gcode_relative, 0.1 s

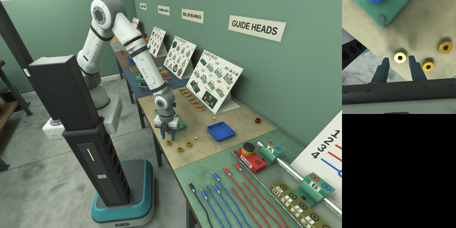R -195 -400 43, 0 0 -100, -37 -93 0, 40. Base. Camera -805 -400 637, 80 -3 -59, -8 -99 -6

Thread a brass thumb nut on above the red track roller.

G91 G1 X-0.8 Y-0.3 Z-3.7
